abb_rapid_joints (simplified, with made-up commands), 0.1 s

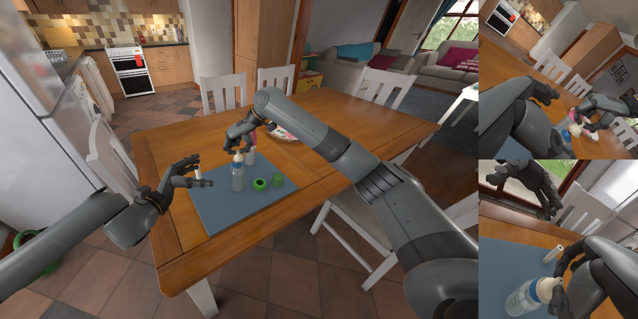R joints 62 42 -40 86 92 -78 -33, 631 -66 191, 0 1 -100, 17 99 1, 2, tips 17 31 107, 25 56 109, 6 44 65, -13 41 58. L joints 11 62 -21 132 -163 25 -49, 520 54 222, 36 -92 -14, -93 -36 0, 96, tips 17 13 122, 29 -106 123, 6 -107 125, -18 -107 121. Torso joints 594. Base. Head -7 40. Camera 134 -11 579, 76 -10 -64, -13 -99 0
T_ROB_R: MoveAbsJ [62.1,42.5,-39.7,86.2,91.6,-78.0,-32.7], v10, fine, tool0;
T_ROB_R: g_MoveTo 2.2;
T_ROB_R: Set_thumb [17.0,31.3,107.2];
T_ROB_R: Set_index [24.8,56.4,109.1];
T_ROB_R: Set_middle [5.6,43.7,65.4];
T_ROB_R: Set_ring [-13.4,41.4,58.2];
T_ROB_L: MoveAbsJ [10.8,62.1,-20.8,131.5,-163.1,25.0,-49.1], v10, fine, tool0;
T_ROB_L: g_MoveTo 96.0;
T_ROB_L: Set_thumb [16.9,12.6,122.0];
T_ROB_L: Set_index [29.1,-106.0,123.5];
T_ROB_L: Set_middle [5.6,-106.9,124.6];
T_ROB_L: Set_ring [-18.0,-107.0,121.0];
Set_torso [594.1];
Set_base [0.0,0.0,0.0];
Set_head [-7.3,40.0];

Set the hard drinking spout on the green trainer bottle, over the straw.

T_ROB_R: MoveAbsJ [60.1,42.3,-39.2,86.8,91.9,-76.3,-33.1], v80, fine, tool0;
T_ROB_R: g_MoveTo 0.0;
T_ROB_R: Set_thumb [18.1,34.5,106.0];
T_ROB_R: Set_index [24.8,52.8,107.4];
T_ROB_R: Set_middle [5.6,43.7,65.3];
T_ROB_R: Set_ring [-13.2,41.4,58.6];
